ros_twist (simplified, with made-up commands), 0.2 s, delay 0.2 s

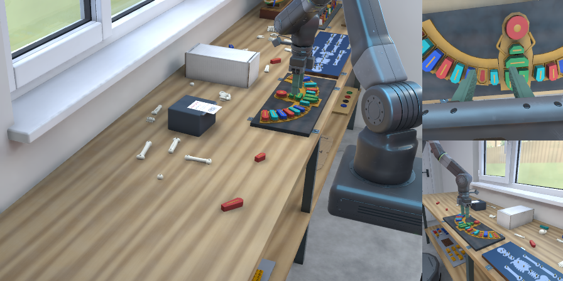R 384 -431 78, 0 0 -100, -1 -100 0, 52. Base. Camera 36 1392 833, 30 -83 -47, -94 -35 3

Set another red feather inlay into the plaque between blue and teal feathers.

twist: {linear: {x: 0.007, y: 0.280, z: -0.003}, angular: {x: 0.02, y: -0.02, z: -0.31}}
gripper: {position: 0.052}
cmd_vel: {linear: {x: 0.000, y: 0.000}, angular: {z: 0.00}}
